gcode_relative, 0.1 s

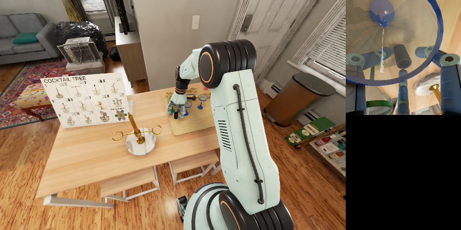R 504 34 943, -21 19 -96, -73 62 28, 47, tips 0 -31 146, 28 16 146, -28 16 146. Base. Head -16 52. Camera 43 189 1550, 59 -17 -79, -27 -96 0

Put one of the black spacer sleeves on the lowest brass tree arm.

G91 G1 X-0.4 Y0.0 Z-0.2 A0.0 B0.0 C0.0 S47.5
